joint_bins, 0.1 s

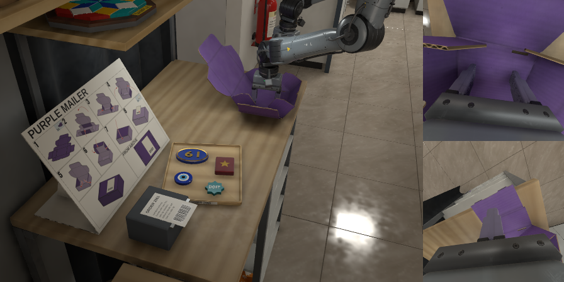R joints 5 17 -27 82 -48 -68 -5, 390 -158 83, 7 1 -100, -98 20 -7, 0. L joints 3 7 -29 69 -20 -67 -35, 363 115 15, 0 0 -100, 99 13 0, 70. Torso joints 759. Base. Camera 16 1374 771, 33 -74 -58, -91 -41 1

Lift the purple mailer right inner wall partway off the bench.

137 132 121 113 127 139 112 0 128 128 128 128 128 128 128 189 128 128 128 128
